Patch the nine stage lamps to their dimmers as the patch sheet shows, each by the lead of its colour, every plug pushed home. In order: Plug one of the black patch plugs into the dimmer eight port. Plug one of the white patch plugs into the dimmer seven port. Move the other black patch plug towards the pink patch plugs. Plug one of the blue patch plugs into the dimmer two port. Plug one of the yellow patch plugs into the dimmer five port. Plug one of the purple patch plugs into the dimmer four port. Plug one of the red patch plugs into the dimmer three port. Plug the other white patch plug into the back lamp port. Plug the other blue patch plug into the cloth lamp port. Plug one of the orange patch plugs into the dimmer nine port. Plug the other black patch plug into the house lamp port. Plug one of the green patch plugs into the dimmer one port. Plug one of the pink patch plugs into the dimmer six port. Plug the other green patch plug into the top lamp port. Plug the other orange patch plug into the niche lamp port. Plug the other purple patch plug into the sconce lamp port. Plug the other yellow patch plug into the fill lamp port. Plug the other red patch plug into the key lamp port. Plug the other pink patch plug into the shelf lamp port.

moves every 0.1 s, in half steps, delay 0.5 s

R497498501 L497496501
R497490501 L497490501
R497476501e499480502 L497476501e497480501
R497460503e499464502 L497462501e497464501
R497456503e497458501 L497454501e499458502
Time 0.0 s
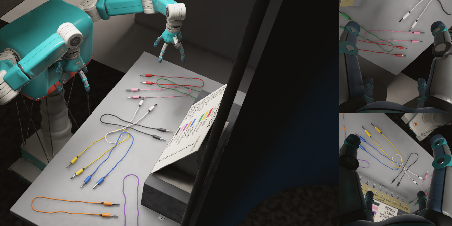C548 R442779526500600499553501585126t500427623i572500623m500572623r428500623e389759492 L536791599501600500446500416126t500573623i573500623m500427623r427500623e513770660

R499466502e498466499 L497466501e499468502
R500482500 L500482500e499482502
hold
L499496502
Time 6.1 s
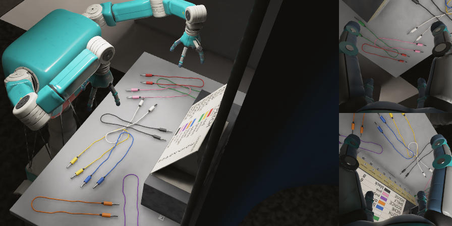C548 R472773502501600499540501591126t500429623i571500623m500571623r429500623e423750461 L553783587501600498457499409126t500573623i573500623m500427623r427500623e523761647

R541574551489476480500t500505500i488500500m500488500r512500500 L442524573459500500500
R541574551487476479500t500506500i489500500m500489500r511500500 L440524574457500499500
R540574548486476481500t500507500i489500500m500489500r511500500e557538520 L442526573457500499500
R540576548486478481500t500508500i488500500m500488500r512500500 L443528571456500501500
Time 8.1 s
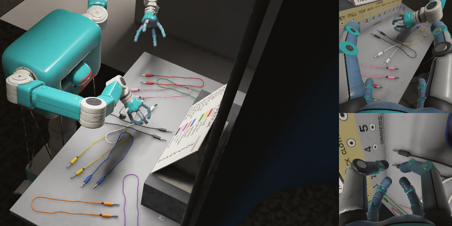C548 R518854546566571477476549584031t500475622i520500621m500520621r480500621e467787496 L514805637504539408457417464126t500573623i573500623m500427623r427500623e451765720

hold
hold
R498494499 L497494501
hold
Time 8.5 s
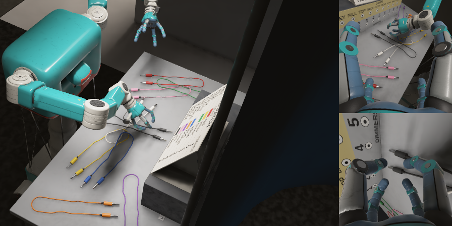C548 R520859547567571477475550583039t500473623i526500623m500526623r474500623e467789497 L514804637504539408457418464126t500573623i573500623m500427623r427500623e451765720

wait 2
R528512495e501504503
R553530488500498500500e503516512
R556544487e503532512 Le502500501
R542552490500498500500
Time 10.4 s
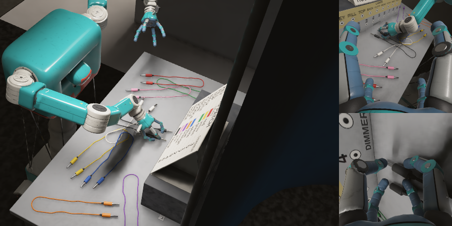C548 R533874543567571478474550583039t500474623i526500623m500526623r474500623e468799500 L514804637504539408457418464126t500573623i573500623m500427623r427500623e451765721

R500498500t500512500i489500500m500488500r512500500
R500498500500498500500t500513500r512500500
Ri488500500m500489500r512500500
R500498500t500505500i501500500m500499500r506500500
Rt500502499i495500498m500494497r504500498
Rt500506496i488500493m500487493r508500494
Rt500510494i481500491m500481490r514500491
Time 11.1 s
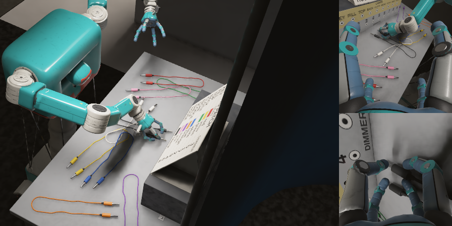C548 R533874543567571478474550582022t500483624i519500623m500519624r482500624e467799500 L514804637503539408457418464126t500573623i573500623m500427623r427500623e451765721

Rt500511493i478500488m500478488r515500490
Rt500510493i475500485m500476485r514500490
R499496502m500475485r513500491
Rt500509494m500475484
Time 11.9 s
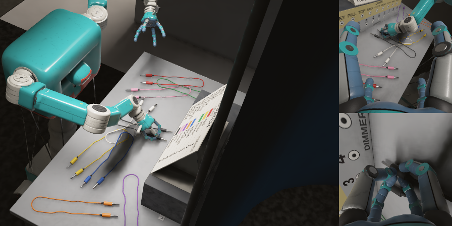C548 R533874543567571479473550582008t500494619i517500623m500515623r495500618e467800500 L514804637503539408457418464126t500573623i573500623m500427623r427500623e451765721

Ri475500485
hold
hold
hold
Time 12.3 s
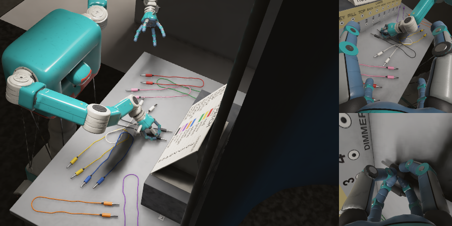C548 R533874543567571479473550582008t500494619i517500623m500515623r495500618e468800500 L514804637504539408457418464126t500573623i573500623m500427623r427500623e451765721

R496472498
R494448493
R486428481
R476422465500502500500
R466426448500504500500e478438445 Le500502500
R459438434500506500500e469442436
R455452424500506500500e460454431
R453464418500506500500
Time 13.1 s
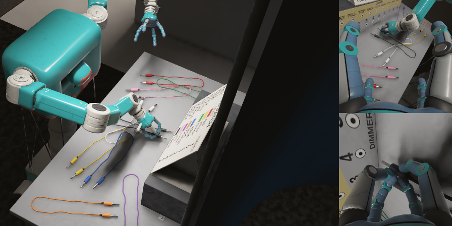C548 R531865541567571479473550582008t500494619i517500623m500515623r495500618e467793496 L514804637503539408457417464126t500573623i573500623m500427623r427500623e451765721

R454478415500506500500
R458488410500506500500
R462500407500506500500
R469510406498506499500
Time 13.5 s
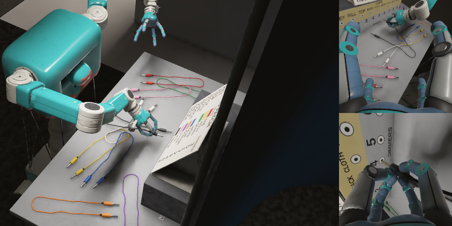C548 R524853530567571477476550583008t500494619i517500623m500515623r495500618e460781482 L514804637503539408457417464126t500573623i573500623m500427623r427500623e451765721

R479524408498506499500e449504452
R491534411500506500500
R507544423
R523548438
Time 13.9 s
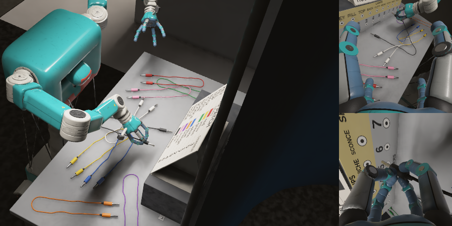C548 R513850509566571474480550585008t500494619i517500623m500515623r495500618e448778467 L514804637503539408457417464126t500573623i573500623m500427623r427500623e451765721

R526542459
R525530478
R516514489
hold
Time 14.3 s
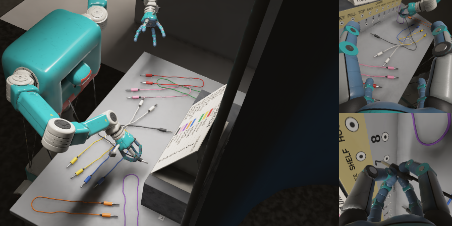C548 R511856492565571471483550585008t500494619i517500623m500515623r495500618e438781458 L514804637503539408457418464126t500573623i573500623m500427623r427500623e451765721

hold
hold
hold
hold
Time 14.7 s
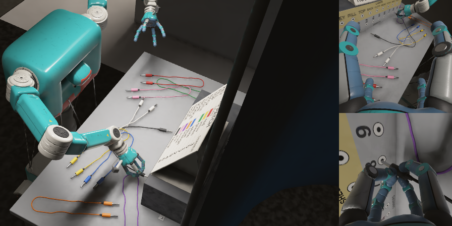C548 R516865484564571471483550585008t500494619i517500623m500515623r495500618e439786458 L514804637504539408457418464126t500573623i573500623m500427623r427500623e451765721

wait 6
R498496506498502499500
R499496508
hold
R504496500
R505496498
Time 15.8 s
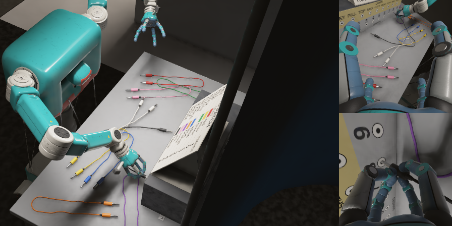C548 R516865484565571471483550585008t500494619i517500623m500515623r495500618e439786458 L514804637503539408457418464126t500573623i573500623m500427623r427500623e451765721

R508496497
R508496497
R507496499
R503496499
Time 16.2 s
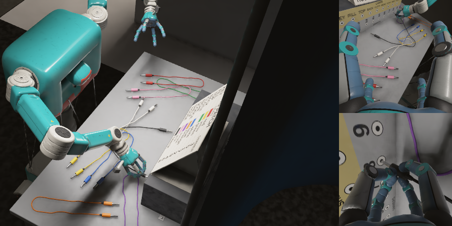C548 R517865484565570470484551585008t500494619i517500623m500515623r495500618e440786459 L514804637503539408457418464126t500573623i573500623m500427623r427500623e451765721

hold
hold
hold
hold
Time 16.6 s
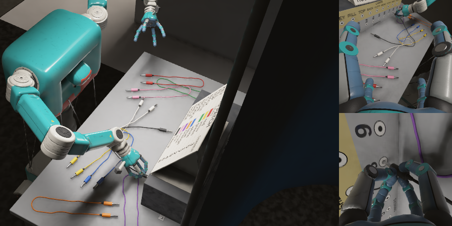C548 R518865484564570470484550585008t500494619i517500623m500515623r496500618e440787459 L514804637504539408457418464126t500573623i573500623m500427623r427500623e451765721

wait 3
R509496495501502498500t500510493i473500483m500474483r514500490
R517496492t500511493i472500482m500473482r515500489
R520496489500500500500t500511492i472500481m500472481
R526496485
R529496484
R529494484t500511492i471500481r516500488
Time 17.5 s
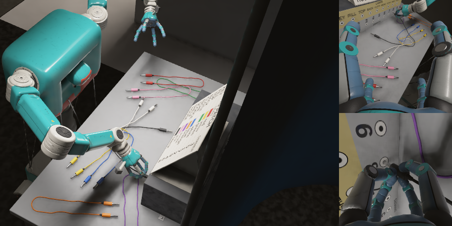C548 R518865484565570470484550585008t500494619i517500623m500515623r496500618e440787459 L514804637504539408457418464126t500573623i573500623m500427623r427500623e451765721

R528494486t500512491i470500480m500472480r517500487
R523494488m500471480
Rr517500487
Rt500513491i469500479m500471480r518500487
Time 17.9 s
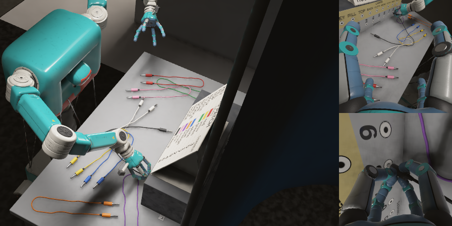C548 R522866482564571471484550585007t500494619i517500623m500515622r496500617e442787460 L513804637504539408456418464126t500573623i573500623m500427623r427500623e451765721

Rm500471479r518500486
Ri468500478
hold
hold
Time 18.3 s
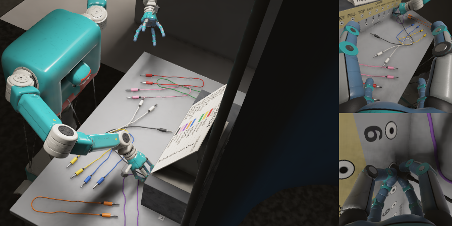C548 R524865481564571471484550585007t500494619i517500623m500514622r496500617e442787461 L513804637504539408456418464126t500573623i573500623m500427623r427500623e451765721

hold
hold
hold
hold
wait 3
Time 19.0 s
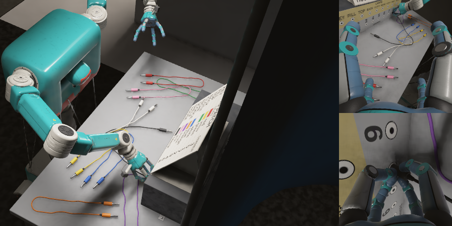C548 R524865481564571471484550585007t500494619i517500623m500514622r496500617e442787461 L513804637504539408456418464126t500573623i573500623m500427623r427500623e451765721

hold
hold
hold
hold
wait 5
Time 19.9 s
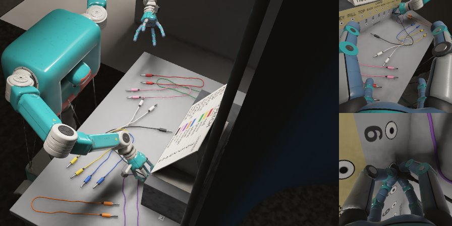C548 R524865481564571471484550585007t500494619i517500623m500514622r496500617e442787461 L513804637504539408456418464126t500573623i573500623m500427623r427500623e451765721

hold
hold
hold
hold
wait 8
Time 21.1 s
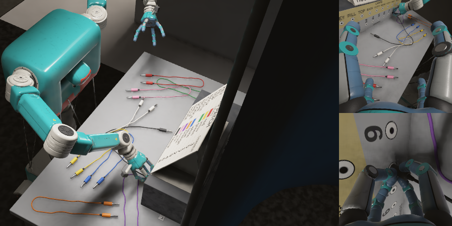C548 R524865481564571471484550585007t500494619i517500623m500514622r496500617e442787461 L513804637504539408456418464126t500573623i573500623m500427623r427500623e451765721

hold
hold
hold
hold
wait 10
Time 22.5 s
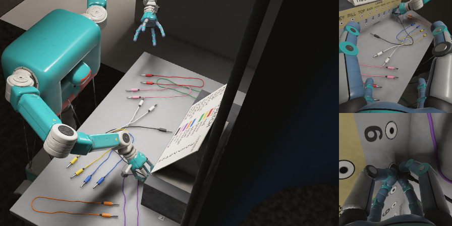C548 R524865481564571471484550585007t500494619i517500623m500514622r496500617e442787461 L513804637504539408456418464126t500573623i573500623m500427623r427500623e451765721

hold
hold
hold
hold
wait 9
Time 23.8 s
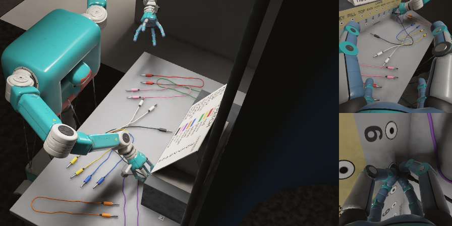C548 R524865481564571471484550585007t500494619i517500623m500514622r496500617e442787461 L513804637504539408456418464126t500573623i573500623m500427623r427500623e451765721

hold
hold
hold
hold
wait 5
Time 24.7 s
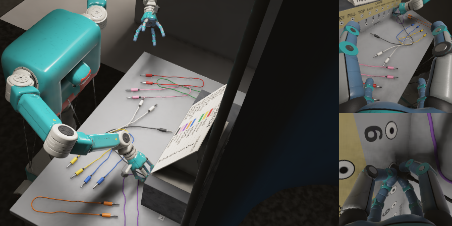C548 R524865481564571471484550585007t500494619i517500623m500514622r496500617e442787461 L513804637504539408456418464126t500573623i573500623m500427623r427500623e451765721

hold
hold
hold
hold
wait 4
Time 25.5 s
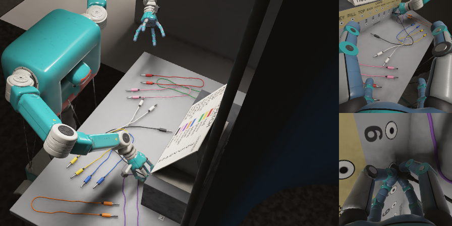C548 R524865481564571471484550585007t500494619i517500623m500514622r496500617e442787461 L513804637504539408456418464126t500573623i573500623m500427623r427500623e451765721

hold
hold
hold
hold
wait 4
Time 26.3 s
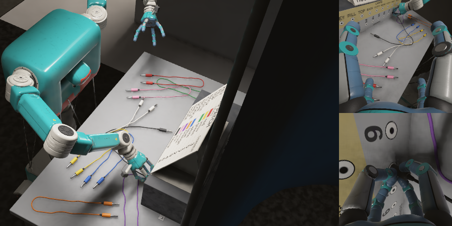C548 R524865481564571471484550585007t500494619i517500623m500514622r496500617e442787461 L513804637504539408456418464126t500573623i573500623m500427623r427500623e451765721

hold
hold
hold
hold
hold
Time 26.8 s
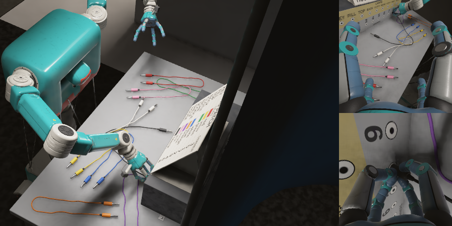C548 R524865481564571471484550585007t500494619i517500623m500514622r496500617e442787461 L513804637504539408456418464126t500573623i573500623m500427623r427500623e451765721

hold
hold
hold
hold
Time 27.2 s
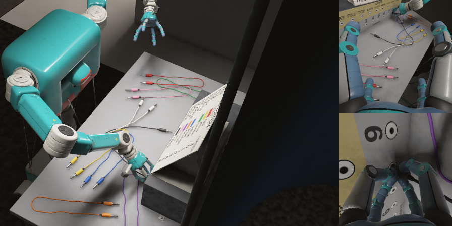C548 R524865481564571471484550585007t500494619i517500623m500514622r496500617e442787461 L513804637504539408456418464126t500573623i573500623m500427623r427500623e451765721

hold
hold
hold
hold
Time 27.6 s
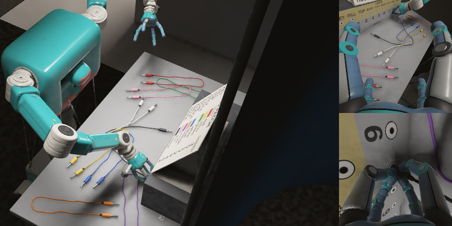C548 R524865481564571471484550585007t500494619i517500623m500514622r496500617e442787461 L513804637504539408456418464126t500573623i573500623m500427623r427500623e451765721

hold
R507494494i469500479m500471480r517500487
R499494497t500505495i477500486m500479487r509500493
R494490499t500491502i494500496m500497497r492500502
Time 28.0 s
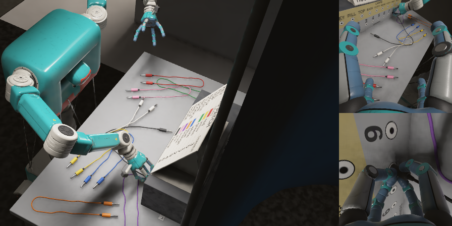C548 R524865481564571471484550585007t500494619i517500623m500514622r496500617e442787461 L513804637504539408456418464126t500573623i573500623m500427623r427500623e451765721

R488482503t500482504i508500500m500510501r479500506
R474468510t500482504i510500500m500512501r478500506
R461456520500498500500i511500501m500512501e482466490
R457456538500492504500i506500501m500506501e488458497
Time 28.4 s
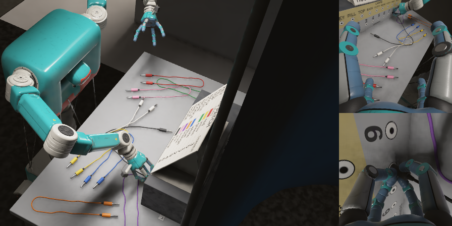C548 R524865481564571471484550585007t500494619i517500623m500515622r496500617e442787460 L514804637503539408457418464126t500573623i573500623m500427623r427500623e451765721

R459462554500486509500
R468468569499476513500t500499500i500500501
R477472577501466513500i499500500m500499500
R483476584501462513500i499500500
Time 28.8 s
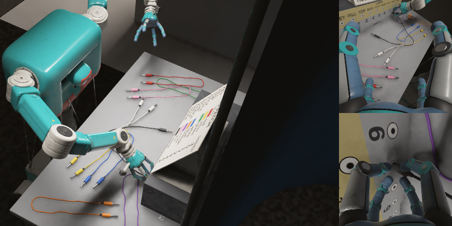C548 R520861482565570470485550585033t500477623i524500622m500524623r478500622e439783459 L514804637503539408457418464126t500573623i573500623m500427623r427500623e451765721

R487480586501460513500
R491482586502460512500
R493484586502462510500
R495486587504462506500
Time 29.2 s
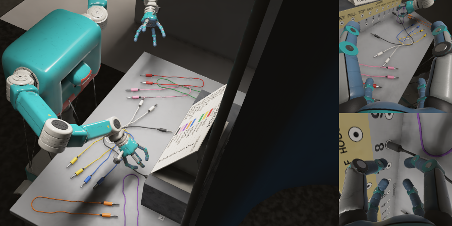C548 R513854495563574479469549582040t500474623i528500623m500527623r473500623e439775460 L514804637503539408457418464126t500573623i573500623m500427623r427500623e451765721

R497488588505460504500e527484533
R499490587504460502500e528482536
R499492587504460502500e528490536
R499494587504460500500e527498533
